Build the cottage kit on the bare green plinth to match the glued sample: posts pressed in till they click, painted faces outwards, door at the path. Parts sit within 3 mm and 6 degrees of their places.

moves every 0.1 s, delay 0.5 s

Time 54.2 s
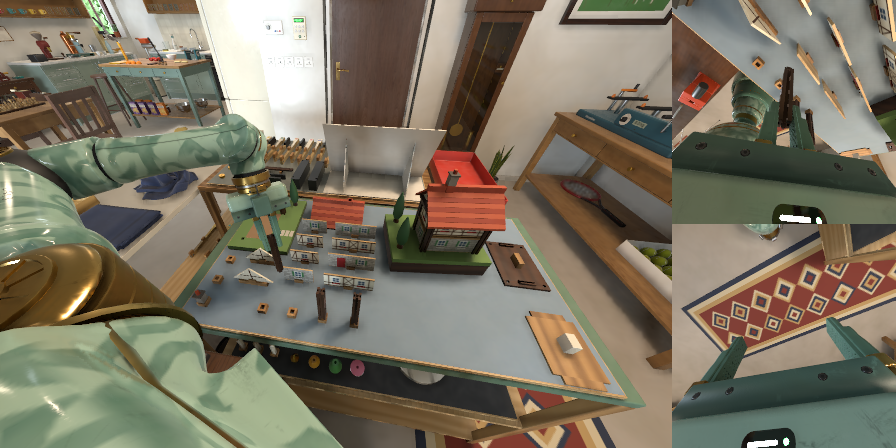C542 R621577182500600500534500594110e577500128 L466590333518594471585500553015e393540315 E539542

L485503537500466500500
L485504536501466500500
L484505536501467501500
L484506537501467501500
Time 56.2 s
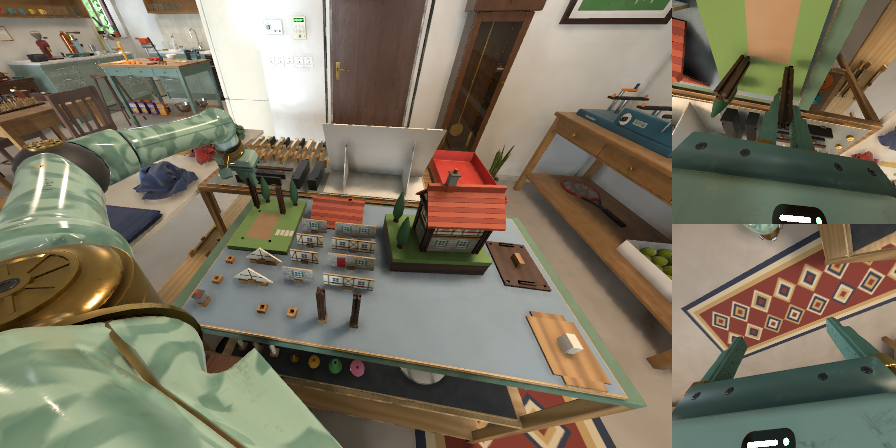C542 R620577182500600500534500594110e577500128 L431598408506594533401500516015e401540323 E539542

hold
L500503501
L500505502500500501500
L500506501
L500506500
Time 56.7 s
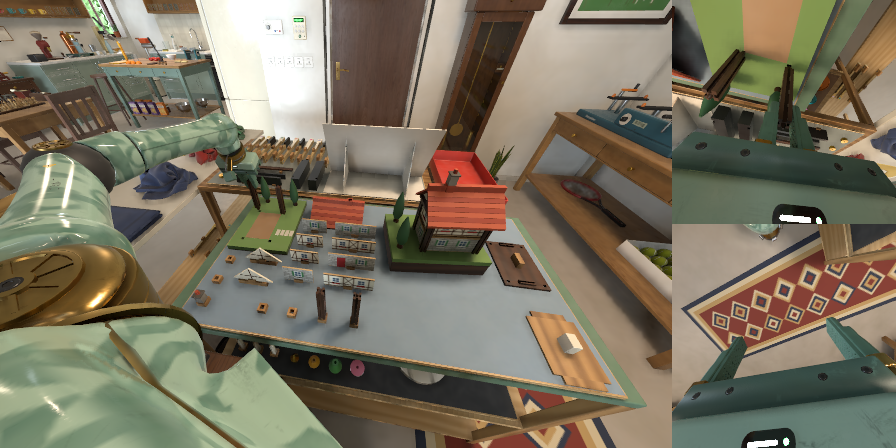C542 R620577182500600500534500594110e577500128 L431601409505594534401500513015e402541324 E539542

L500506500
L500506500
L500507500
L500507499
L500505499
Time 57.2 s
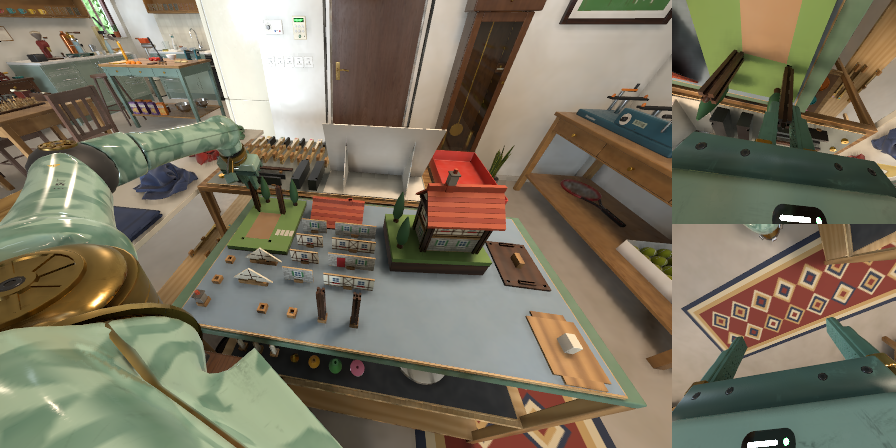C542 R620577182500600500534500594110e577500128 L431603410504594533401499513015e403541324 E539542

L500505499
L500506500
hold
hold
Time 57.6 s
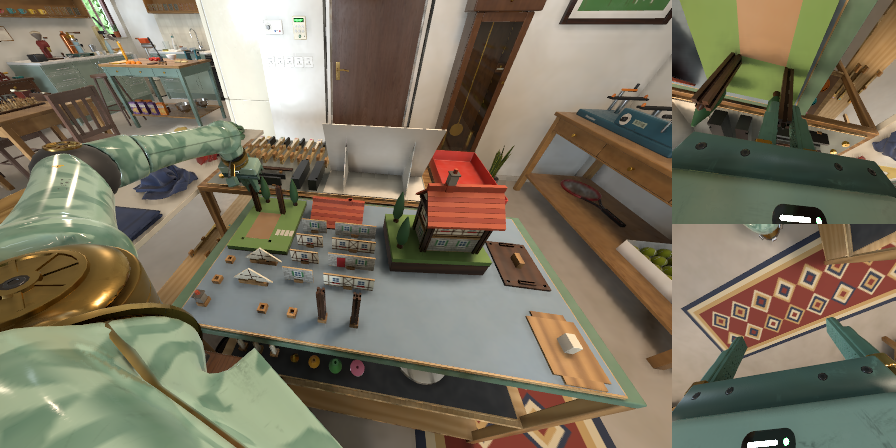C542 R620577182500600500534500594110e577500128 L431606410504594534401500513015e403542325 E539542

L499503500
L499501499
L500500499
L500499499
hold
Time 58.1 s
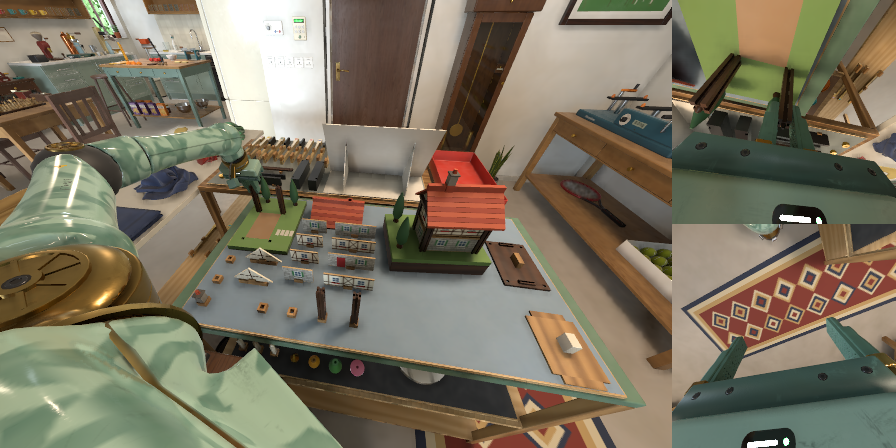C542 R620577183500600500534500594110e577500128 L431606410504594534401500513015e403542325 E539542

hold
L500499499500500500515
L500499499500500500513
hold
hold
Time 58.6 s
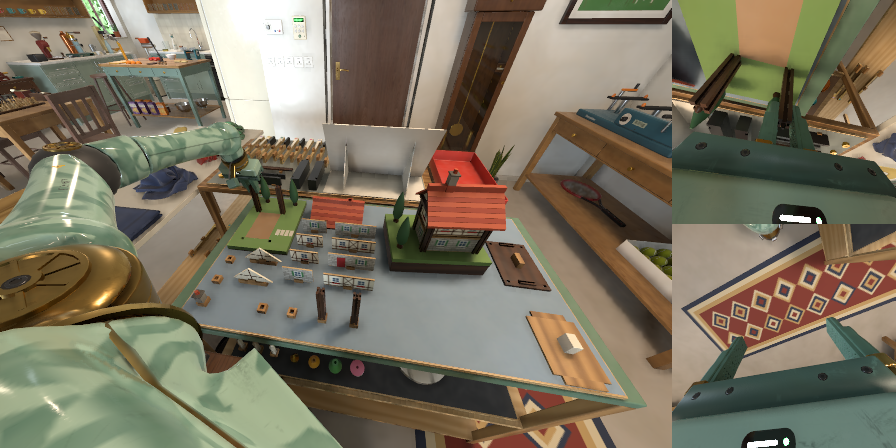C542 R620576182500600500534500594110e577500128 L431606410504594534401500513015e403542325 E539542

L500496500
L500490500
L499482500
L500473499500501500500
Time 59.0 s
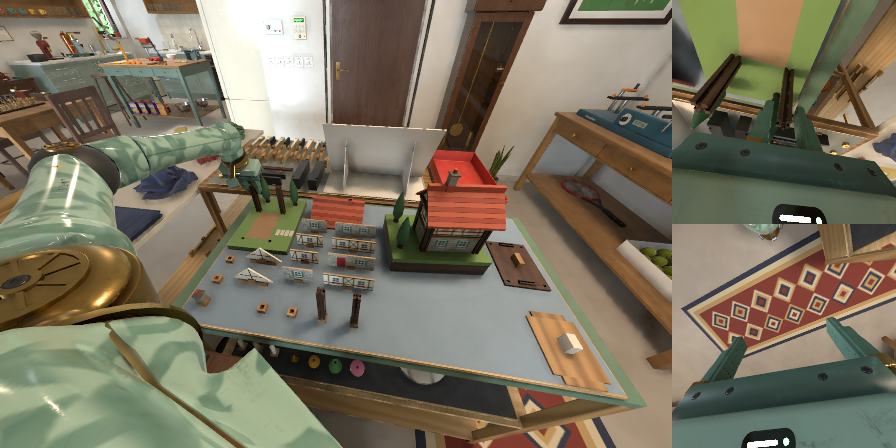C542 R620577182500600500534500594110e577500128 L431606410504594534401500513028e403542325 E539542

L503474495500505500500
L508483488500511500500
L515492480500519500500
L520496472500527500500
L524498465499532500505
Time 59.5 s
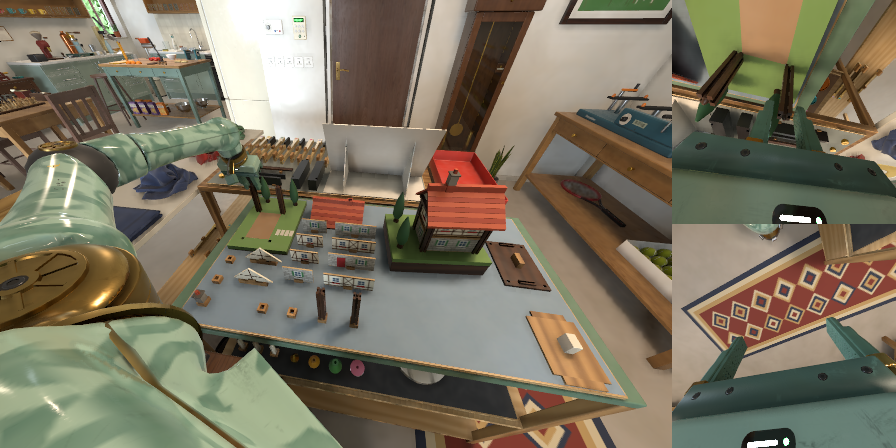C542 R620577182500600500534500594110e577500128 L431602410504594534401500513028e402541324 E539542

L526499462499534500500
L527500461500535500497
L526499461500535500500
L525499461499535500500
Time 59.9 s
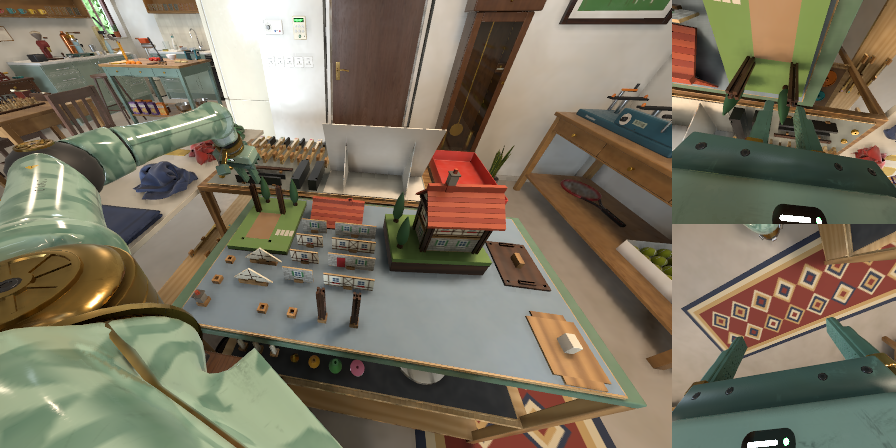C542 R620577182500600500534500594110e577500128 L435594405509594533404500529028e399540321 E539542

L526499461499535500500
L526499461499536500503
L525500460499536500500
L524500460499535500497
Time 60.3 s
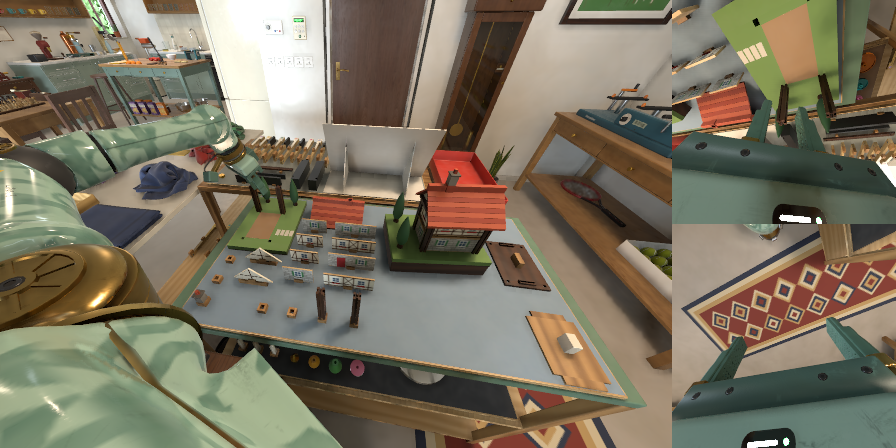C542 R620577182500600500534500594110e577500128 L446593389523594525429499570033e393539315 E539542

L524499460499535500500
L524499460499535500500
L523499461499535500500
L523499461499535500500
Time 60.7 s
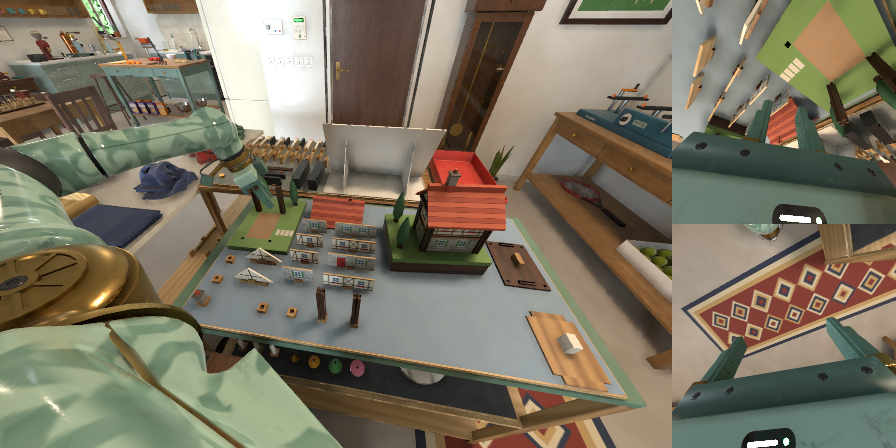C542 R620577182500600500534500594110e577500128 L457593373532594510474499596036e392538313 E539542

L523499461499535500500
L522499461499535500505
L522500461499535500500
L522499461500535500500e521502521
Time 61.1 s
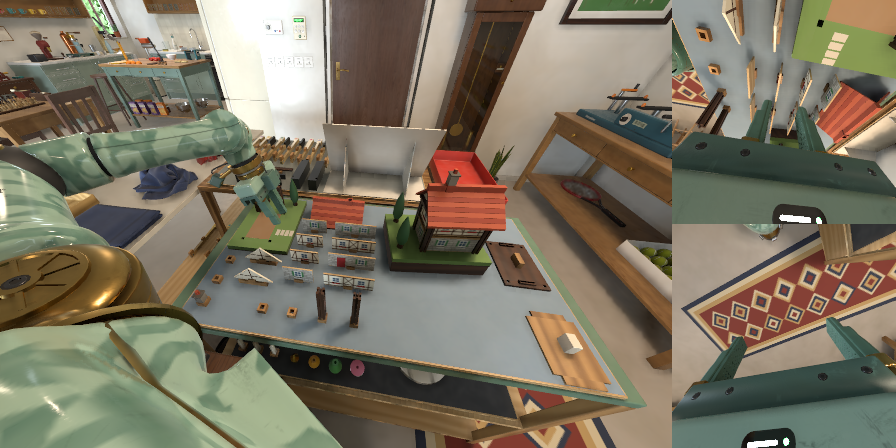C542 R620577182500600500534500594110e577500128 L467592356533594492524499597033e393538314 E539542

L521499462500535500500e526499522
L521498463500535500500
L521499463499534500500
L519499466499531500500
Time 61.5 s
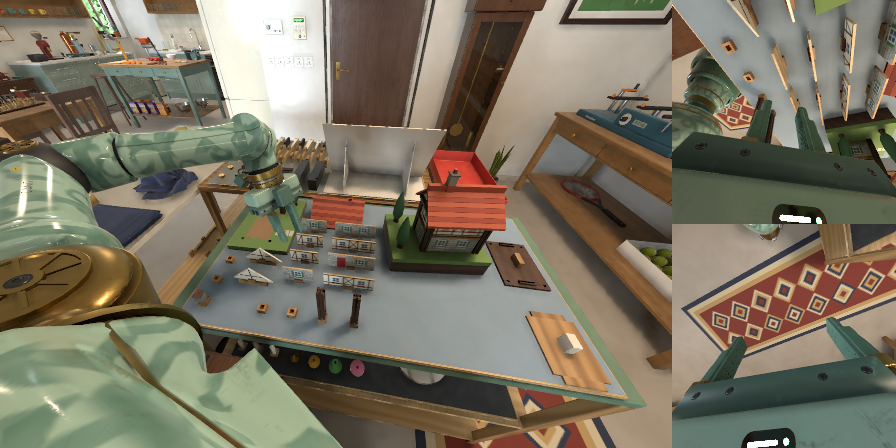C542 R620577182500600500534500594110e577500128 L476592339524594477570500572037e398540320 E539542

L516500472499526500503
L511503480500518500500
L506507489500510500496
L502508495
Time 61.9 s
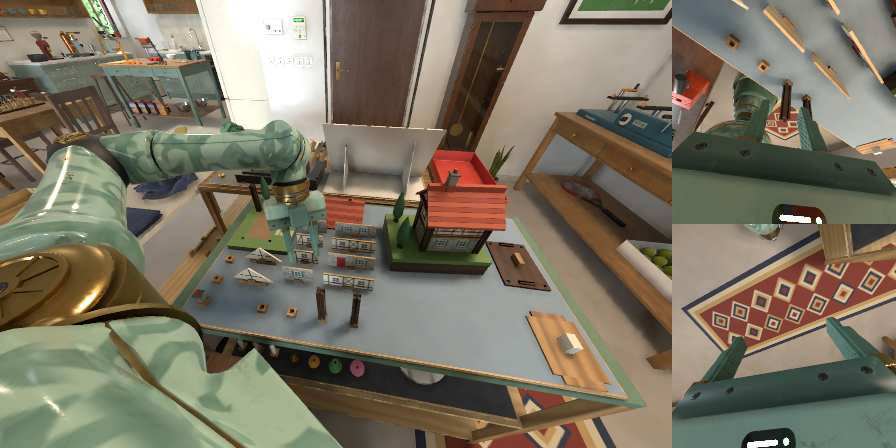C542 R620576182500600500534500594110e577500128 L486591323509594468596500527038e409540330 E539542

L500504499499501499500
hold
L500500500500500500500
hold
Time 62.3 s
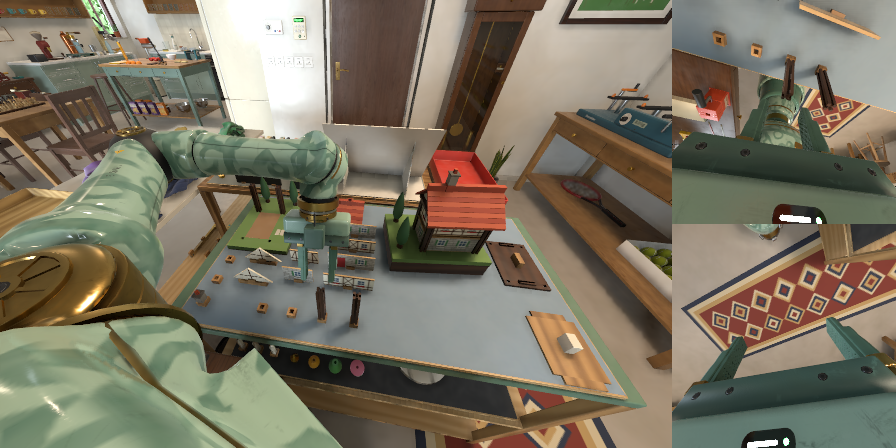C542 R620577182500600500534500594110e577500128 L492592311495594466599501488041e423541337 E539542

hold
hold
L499505498
L498512497500500500497
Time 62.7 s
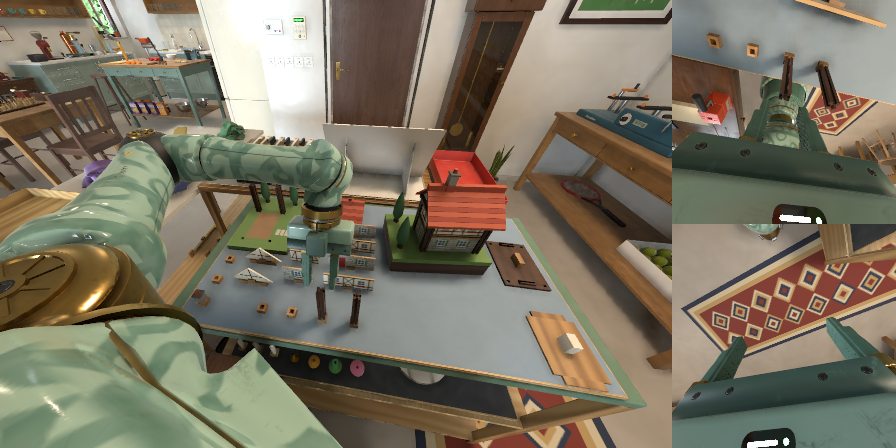C542 R620576182500600500534500594110e577500128 L493594310495594466599500484037e424542338 E539542

L498521498500500500507
L499526499500499500506
L500523499
L500516499
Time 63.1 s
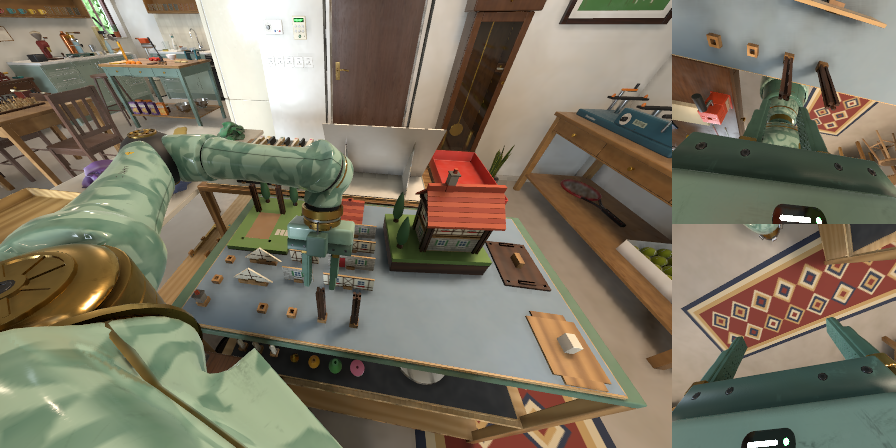C542 R620576182500600500534500594110e577500128 L493594310494594466599500484037e424542338 E539542

L500509500
hold
hold
L499499500501500500468
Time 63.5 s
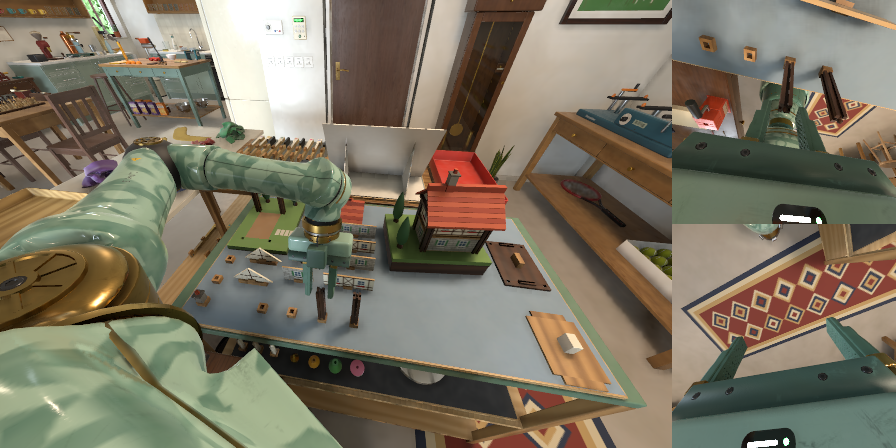C542 R620576182500600500534500594110e577500128 L493602309494594466599500484034e424546338 E539542

hold
hold
hold
L500499499
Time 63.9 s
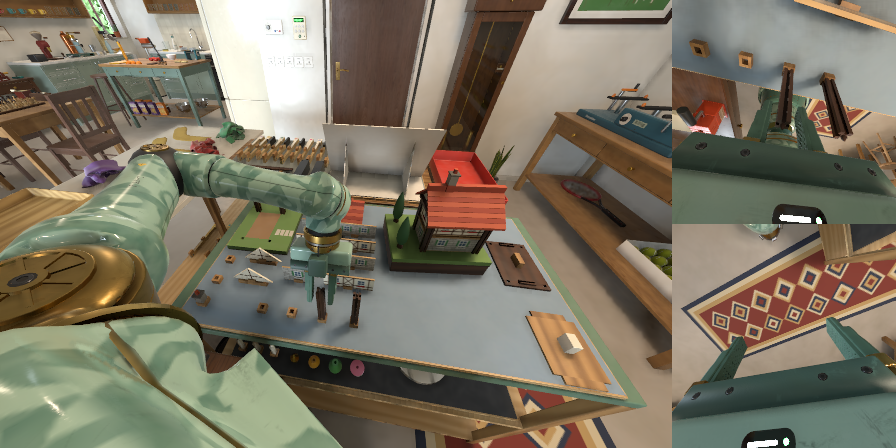C542 R620576182500600500534500594110e577500128 L493607309494594466599500485032e424548337 E539542

L500496499
L500491500
L500485500
L500480500
L500483500
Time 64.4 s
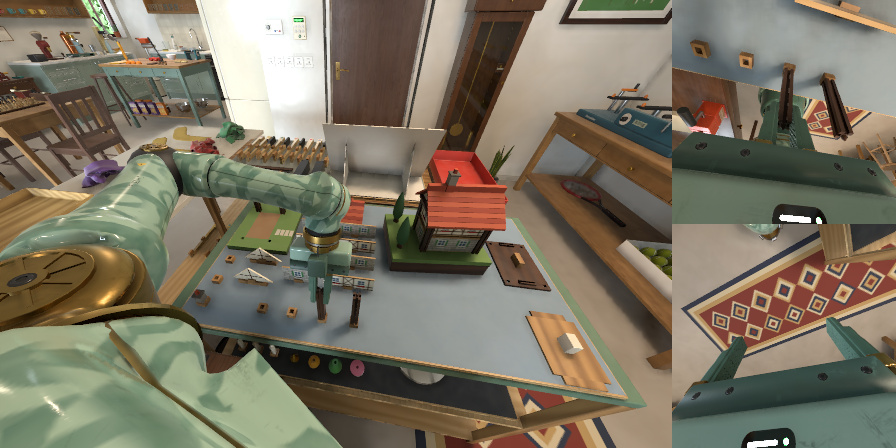C542 R620576182500600500534500594110e577500128 L493607309494594467599500485015e424548337 E539542

L500488499
L500494499
hold
hold
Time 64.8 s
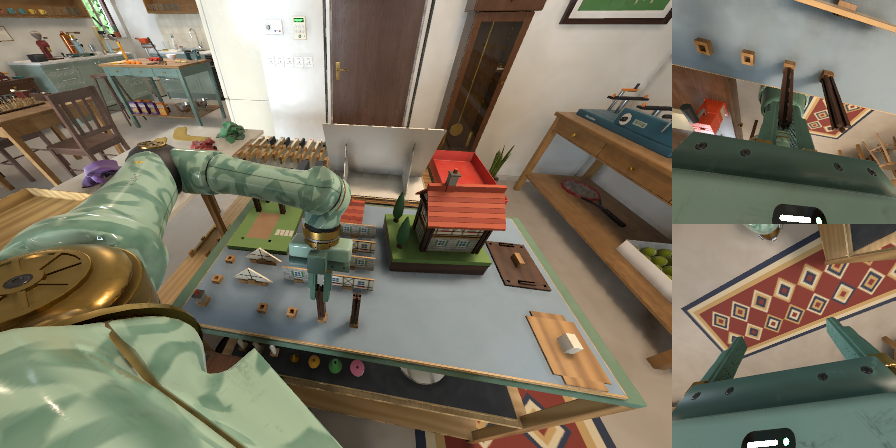C542 R620576182500600500534500594110e577500128 L493603309495594467599500485015e424546338 E539542

L499495501
L497490503500498500500
L493489510500492500500
L487491518500486500500
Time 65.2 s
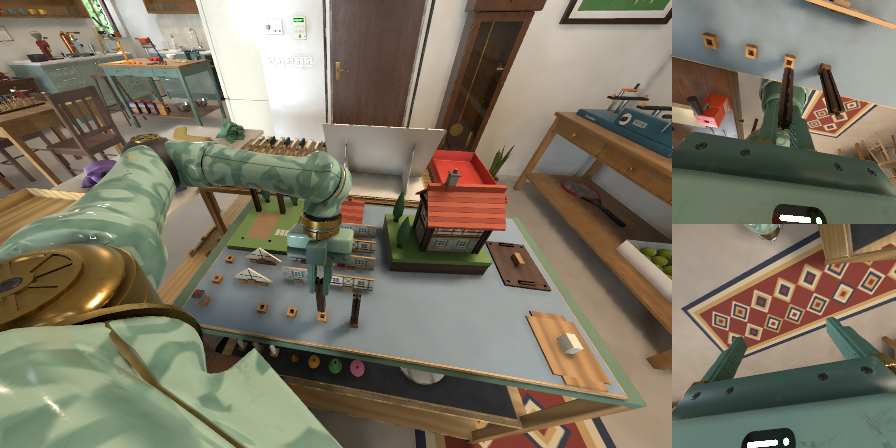C542 R620576182500600500534500594110e577500128 L493598309494594467599500485015e424544338 E539542

L480492527499479500500
L476491534500475500500
L473491538500472500500
L472492540500470500500
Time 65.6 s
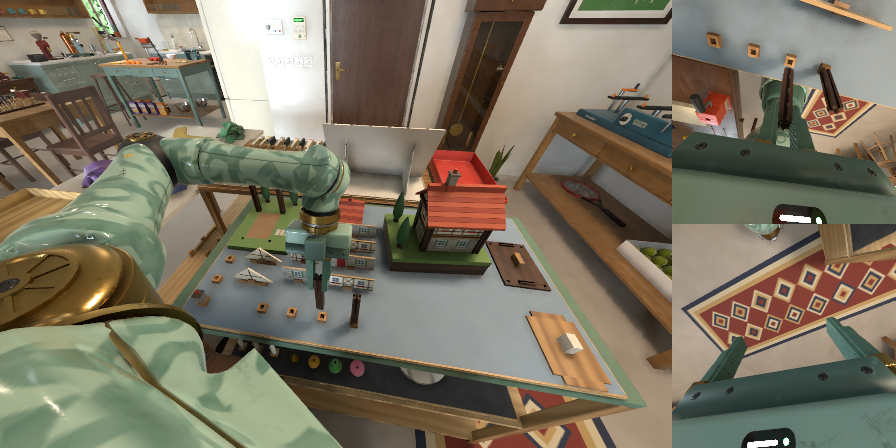C542 R620577182500600500534500594110e577500128 L492595310495594467599500487015e423543337 E539542

L471495541501470500500
L471498541501470500500
L471501541500470500500
L472504541500469501500
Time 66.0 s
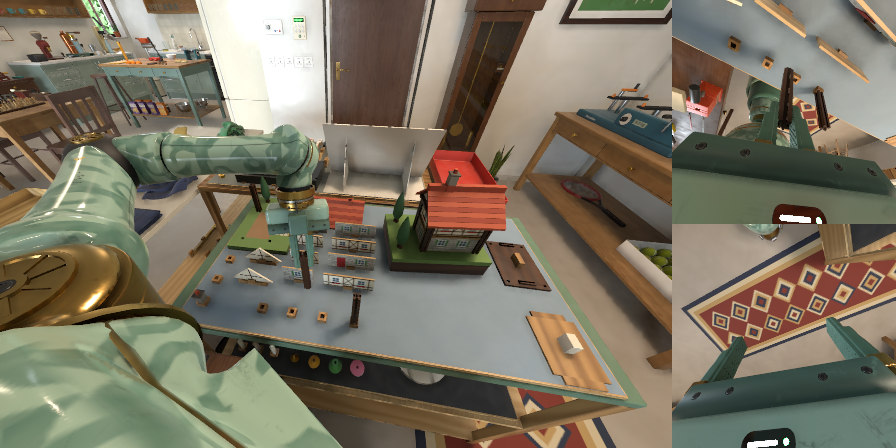C542 R620576182500600500534500594110e577500128 L483592322507594466598500520015e410541330 E539542

L471508541501470501500
L471511541501470500500
L472512540501471500500
L474512538501473500500
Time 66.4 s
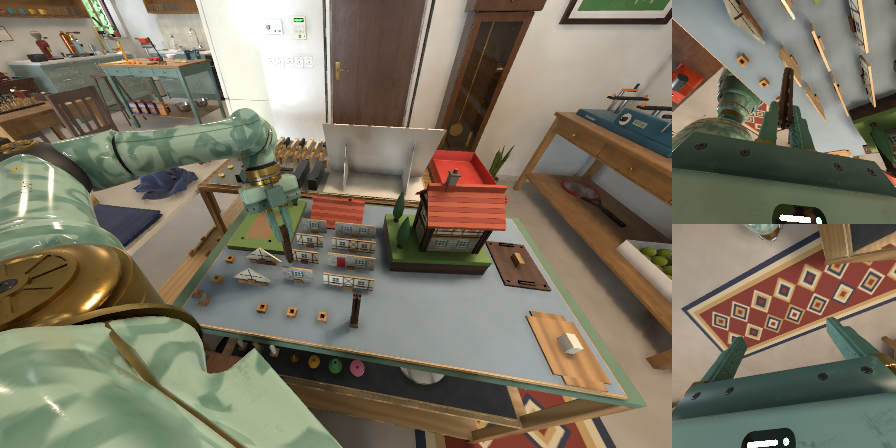C542 R620576182500600500534500594110e577500128 L471590340521594473580500561015e398539320 E539542

L478512533501477500500
L483511524501482501500
L490511514500490501500
L496511506500496500500
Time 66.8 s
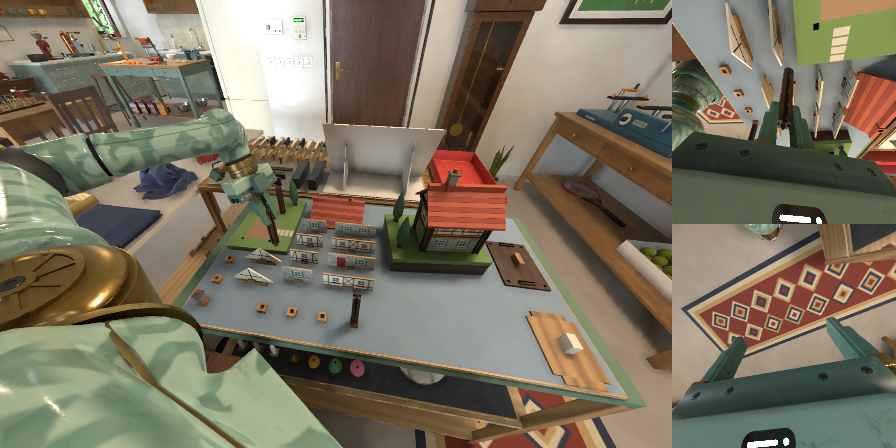C542 R620576182500600500534500594110e577500128 L459594358531594484545500589015e392539314 E539542

hold
L500501500
L500500499
hold
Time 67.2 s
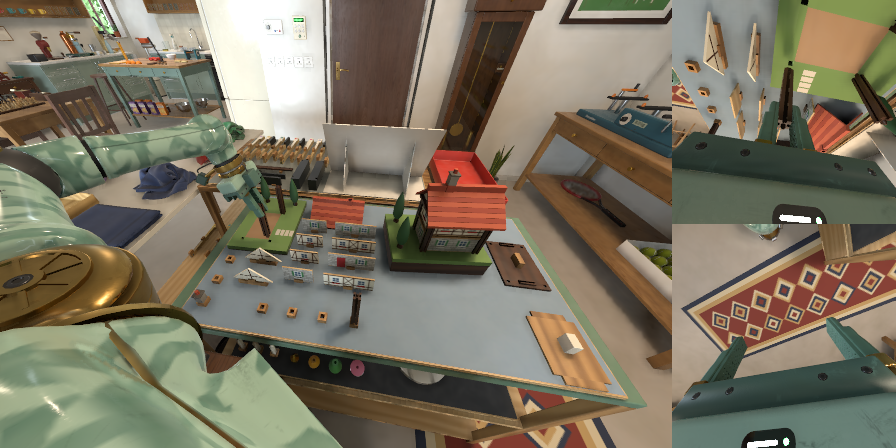C542 R620576182500600500534500594110e577500128 L450599370533594495515500599015e392538313 E539542

hold
L502502499500499500500
L503504498
L502505498
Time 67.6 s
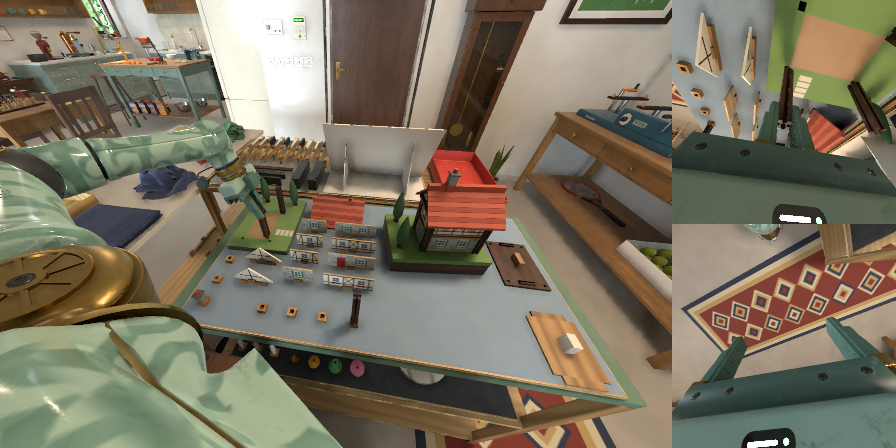C542 R620576182500600500534500594110e577500128 L449601371534594495514500599015e392539313 E539542

L501506499
L500507499
L500506500
L500506500
L500506500
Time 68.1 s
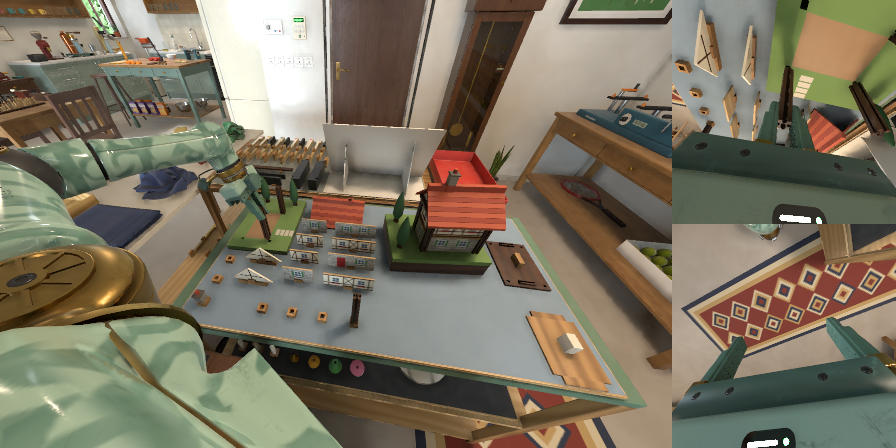C542 R620576182500600500534500594110e577500128 L450602371534594496513500599015e392539313 E539542

L500505500
L500505500
L500505500
hold
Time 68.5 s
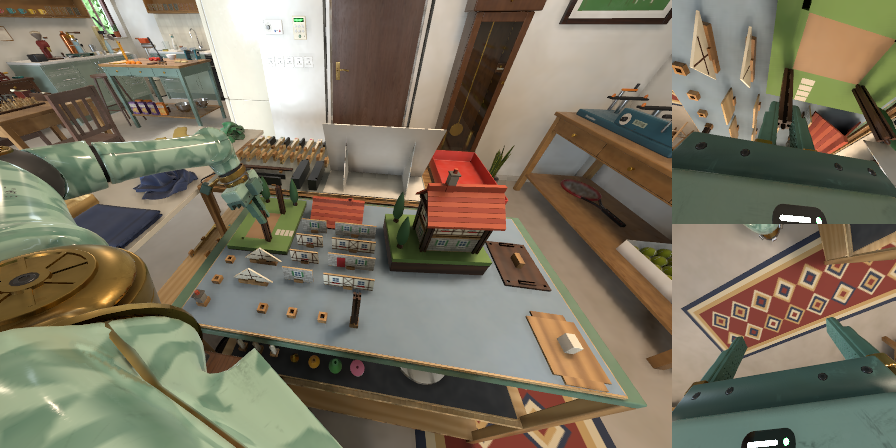C542 R620576182500600500534500594110e577500128 L450605370534594496513500599015e392539314 E539542

hold
L500503500
L500500500
L500499500
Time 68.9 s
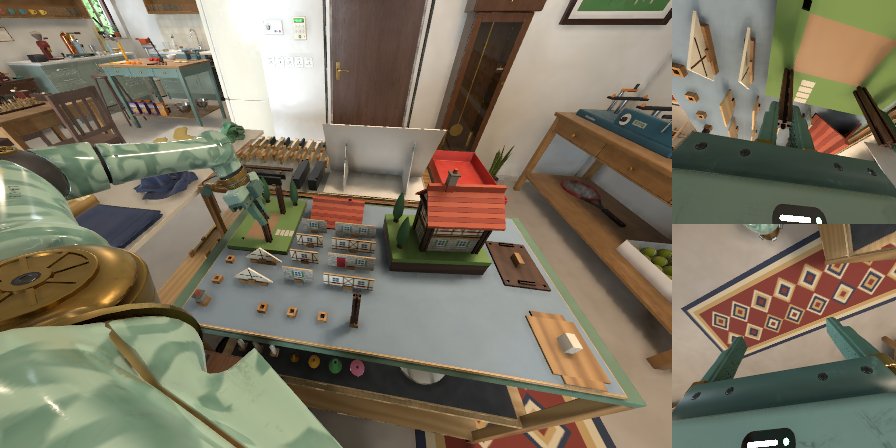C542 R620577182500600500534500594110e577500128 L450606371534594496513500599015e392539314 E539542

hold
hold
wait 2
L500498500
hold
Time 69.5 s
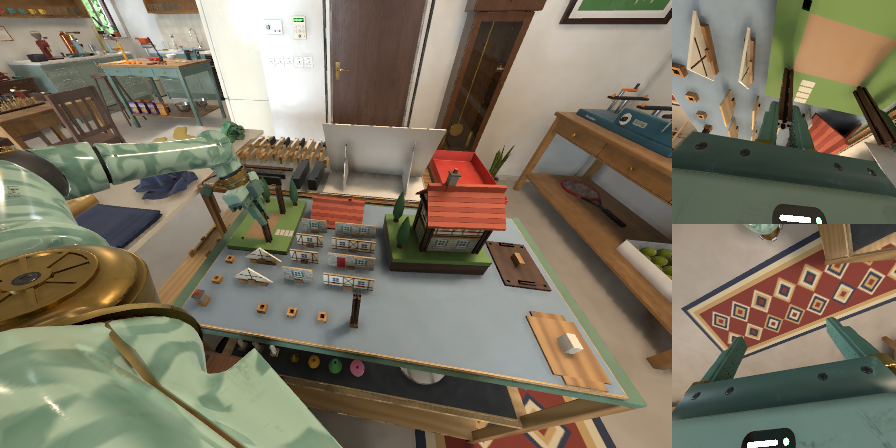C542 R620576182500600500534500594110e577500128 L450606370534594495513500599015e392539314 E539542

hold
L500498500500500500515
L500498500500500500513
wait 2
L499497500
L499491499
L500482499
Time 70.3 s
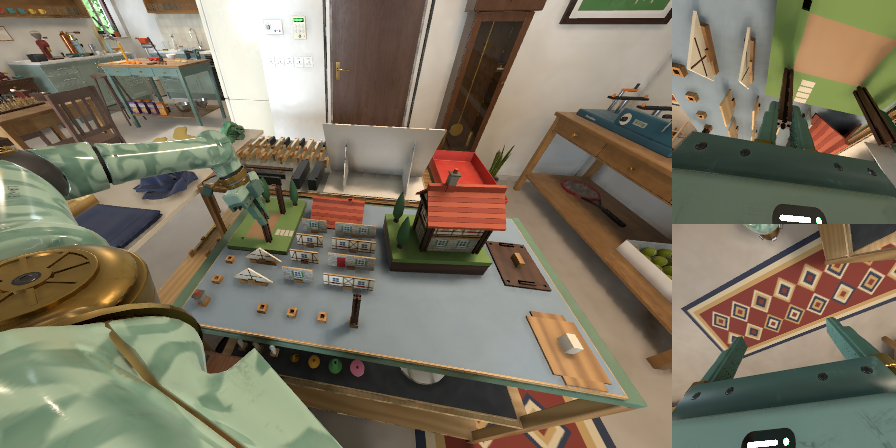C542 R620576182500600500534500594110e577500128 L450606370534594495513500599029e392539314 E539542

L500473499
L503472497
L508480492500500501500
L516489484500500502504
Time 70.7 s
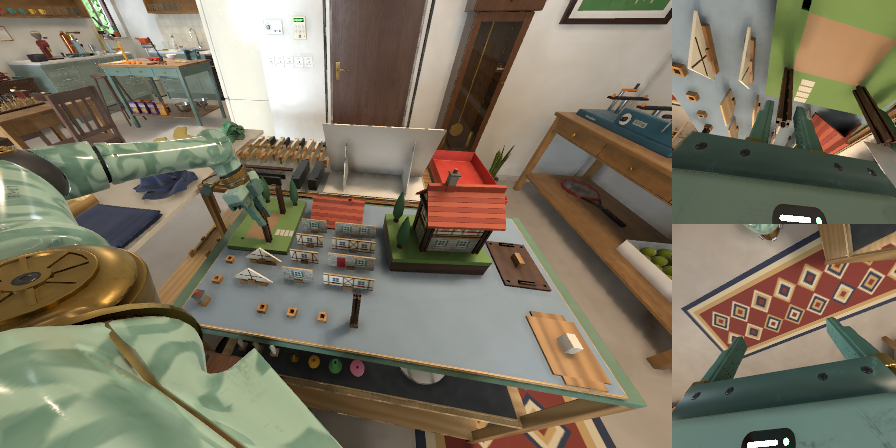C542 R620576182500600500534500594110e577500128 L450605370533594495513500599028e392539314 E539542

L525495475500501504500
L531498468501501505500
L535500464501501506500
L536500463500500506500
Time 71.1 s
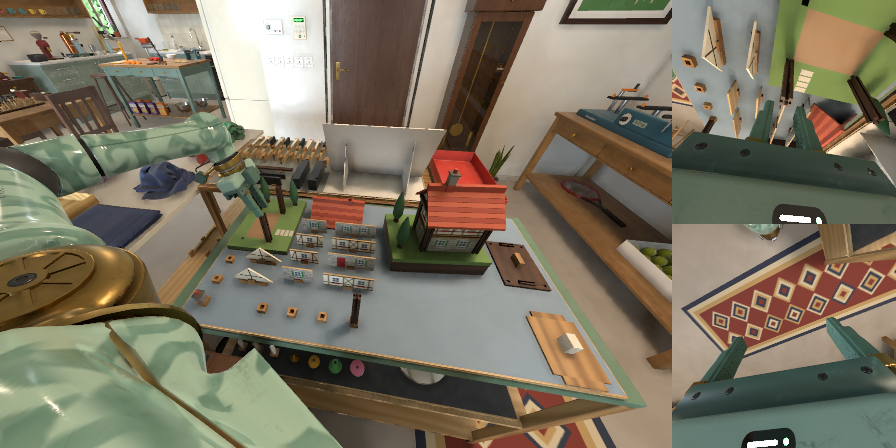C542 R620576182500600500534500594110e577500128 L450596370534594496513500599028e391538312 E539542

L536500464500500505500
L536500464500501505500
L536499463500501505500
L536499463500500506505
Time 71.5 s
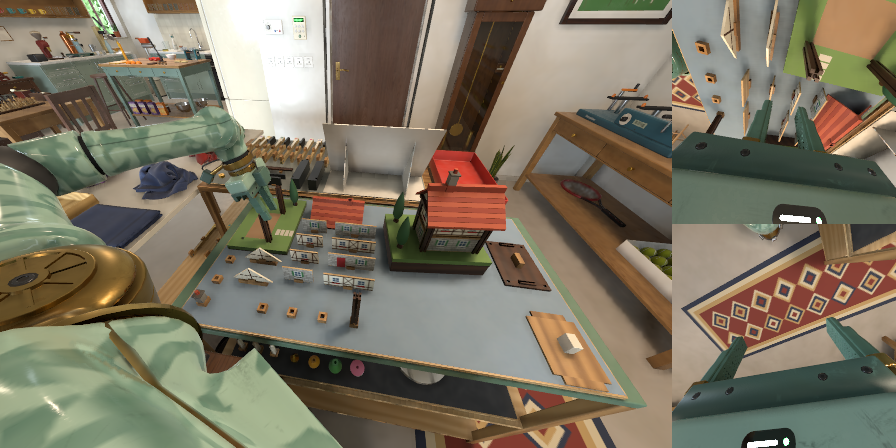C542 R620576182500600500534500594110e577500128 L460593360528596497513500599032e392537313 E539542

L537499463501500506500e536506530
L536499463501501505500e545503530
L536499463500501505500
L535499464500500506500
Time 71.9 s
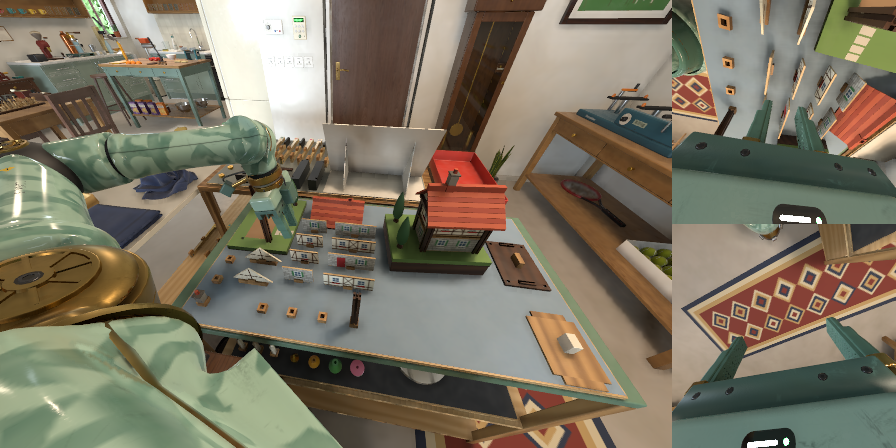C542 R620576182500600500534500594110e577500128 L476593344520598497514500599032e397539320 E539542

L536499464500500506500
L533500466500500505500
L527501472500500503500
L518503480500500502500
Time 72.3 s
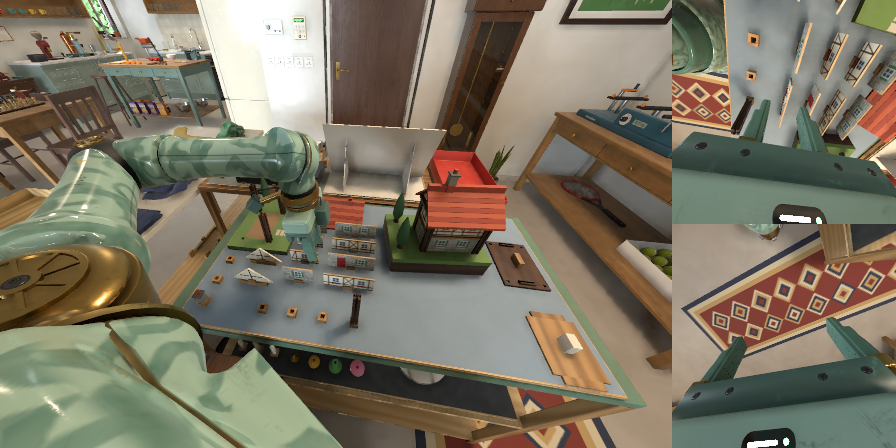C542 R620576182500600500534500594110e577500128 L492592328511599499515499599037e413542332 E539542

L509507490
L503508496
hold
hold
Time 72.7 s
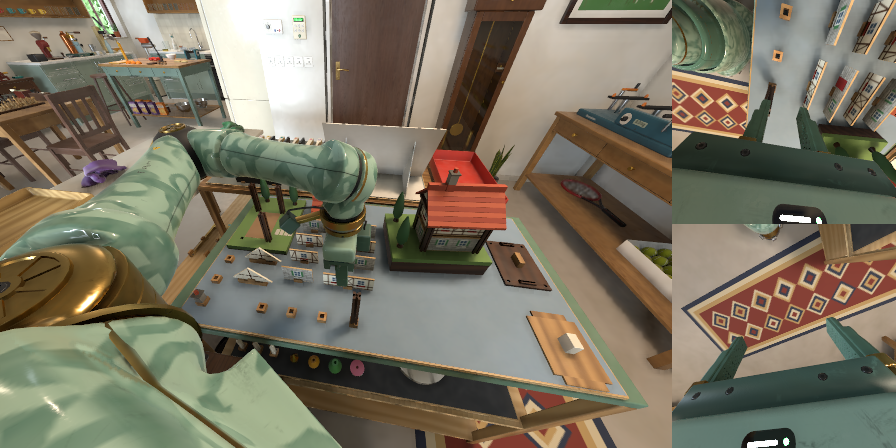C542 R620576182500600500534500594110e576500128 L506592313502600500515500599037e439540342 E539542

hold
L500503500500500501500
L500508500500500501503
L500514500
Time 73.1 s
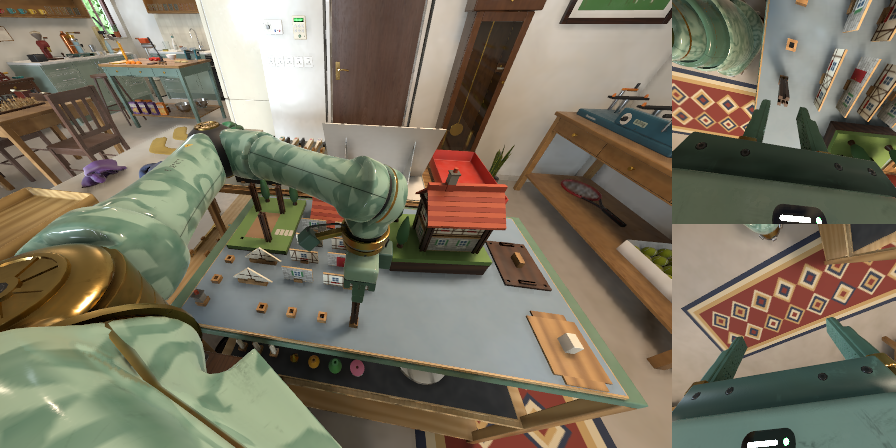C542 R620576182500600500534500594110e576500128 L512594308500600500515500599037e449541343 E539542

L500519500500500500496
L500521500
L499520500500500500495
L499516499
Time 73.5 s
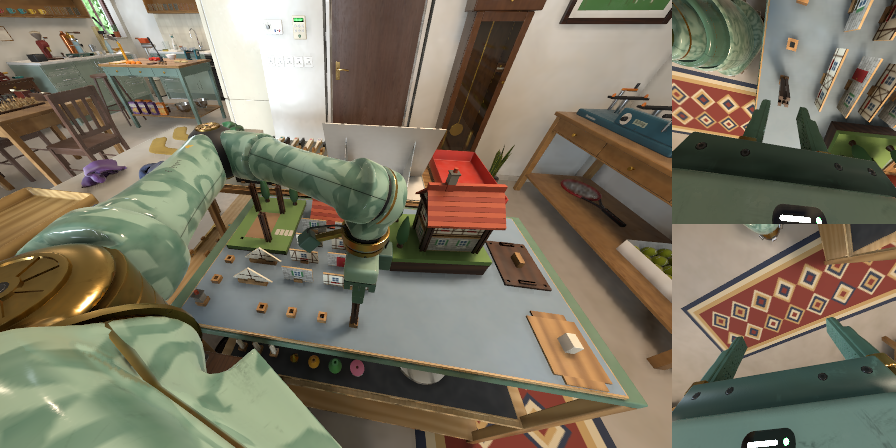C542 R620576182500600500534500594110e576500128 L512595308500600500515500599037e449541344 E539542

L500510500
L500505500
hold
hold
